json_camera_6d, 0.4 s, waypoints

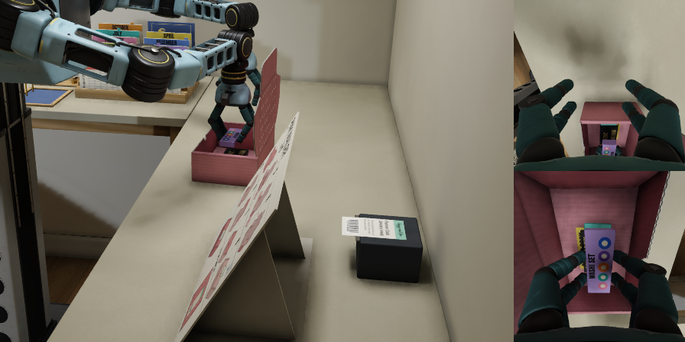R -60 -90 1694, -3 92 39, -98 -10 16, 31, tips 19 -23 130, 19 24 131, -19 23 131, -19 -24 131. L -45 -198 1877, -3 92 39, 98 10 -17, 70, tips 19 43 131, 19 -43 131, -19 -43 131, -19 43 131. Base. Camera 655, 3 -92 -39
{"right": {"position": [-0.060, -0.090, 1.694], "rotation": [-0.192, 0.373, -0.908, -0.981, -0.103, 0.165], "gripper": 0.031, "thumb": [0.019, -0.023, 0.130], "index": [0.019, 0.024, 0.131], "middle": [-0.019, 0.023, 0.131], "ring": [-0.019, -0.024, 0.131]}, "left": {"position": [-0.045, -0.198, 1.877], "rotation": [0.194, -0.374, 0.907, 0.981, 0.098, -0.170], "gripper": 0.070, "thumb": [0.019, 0.043, 0.131], "index": [0.019, -0.043, 0.131], "middle": [-0.019, -0.043, 0.131], "ring": [-0.019, 0.043, 0.131]}, "base": [0.000, 0.000, 0.000]}

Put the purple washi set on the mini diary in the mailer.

{"right": {"position": [-0.056, -0.053, 1.708], "rotation": [-0.202, 0.367, -0.908, -0.979, -0.101, 0.177], "gripper": 0.017, "thumb": [0.019, -0.013, 0.127], "index": [0.019, 0.008, 0.126], "middle": [-0.019, 0.008, 0.126], "ring": [-0.019, -0.010, 0.126]}, "left": {"position": [-0.045, -0.198, 1.877], "rotation": [0.189, -0.374, 0.908, 0.982, 0.097, -0.164], "gripper": 0.070, "thumb": [0.019, 0.043, 0.131], "index": [0.019, -0.044, 0.131], "middle": [-0.019, -0.043, 0.131], "ring": [-0.019, 0.044, 0.131]}, "base": [0.000, -0.001, 0.000]}
